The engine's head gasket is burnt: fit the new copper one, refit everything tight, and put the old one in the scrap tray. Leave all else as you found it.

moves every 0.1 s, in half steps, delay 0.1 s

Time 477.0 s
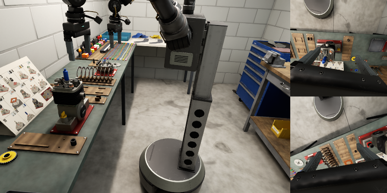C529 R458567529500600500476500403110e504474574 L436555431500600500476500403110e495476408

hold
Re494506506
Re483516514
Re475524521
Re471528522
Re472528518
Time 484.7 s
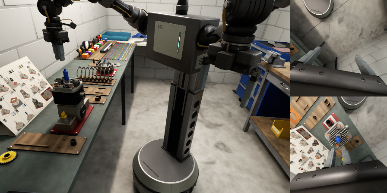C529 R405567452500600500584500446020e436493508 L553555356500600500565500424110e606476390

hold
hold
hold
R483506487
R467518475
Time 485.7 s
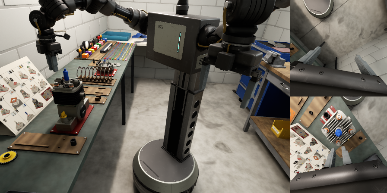C529 R398584446500600500583500445020e435509498 L553556355500600500565500424110e606476390

R501558502
R502538499
R501528497
R501516497
R500506500
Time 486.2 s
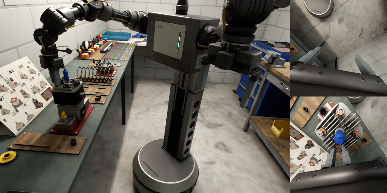C529 R398595446500600500583500445020e432514499 L553555356500600500565500424110e606476390

hold
hold
hold
R500500500500500500480
hold
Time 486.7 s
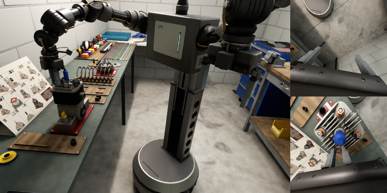C529 R398596446500600500583500445020e432515499 L553555356500600500565500424110e606476390

hold
hold
hold
hold
R501500502500474500500
R501500502500428500500e501492502
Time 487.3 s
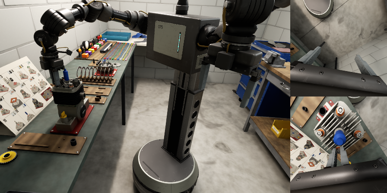C529 R398596446500600500584500445012e432515499 L553555356500600500565500424110e606476390

R501500502500390500500e501496497
R501500502500376500500e499504498
R501500502500374500500
R501500502500374500500e501500497
R501500502500376500500
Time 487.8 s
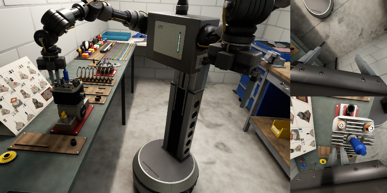C529 R398596446500600500594500535012e432514499 L553555356500600500565500424110e606476390

R499500503500376500500e499504498
R499500503500374500500e501504496
R499500503500374500500e501504496
R498500501500372500500e502498499
R498500501500376500500e503498497
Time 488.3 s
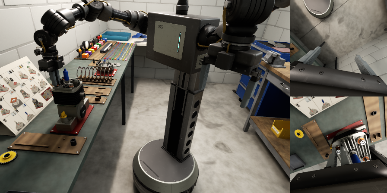C529 R398596446500600500514500599012e432514499 L553555356500600500565500424110e606476390

R498500501500374500500e502500499
R498498501500374500500e500502500
R498498501500374500500e500502500
R498498501500374500500e500502500
R500498500498376501500e498502501
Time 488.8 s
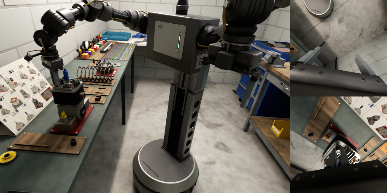C529 R398596446500600500420500559012e432514499 L553555356500600500565500424110e606476390

R500498500498374501500e499496503
R500498500500374500500e501498502
R500498500500374500500e502496499
R500498500500374500500e500500500
R500498500500374500500
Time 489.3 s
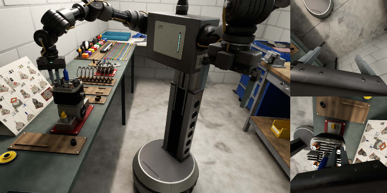C529 R398596446500600500409500458012e433514499 L553555356500600500565500424110e606476390

R500498500500400500500
R500500500500446500500
R501500502500484500500
hold
hold
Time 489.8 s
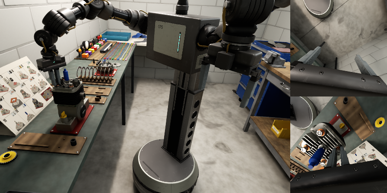C529 R398596446500600500446500416012e433512499 L553555356500600500565500424110e606476390

hold
hold
R500500500500500500510
R500500500500500500509
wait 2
R500498500500526500500
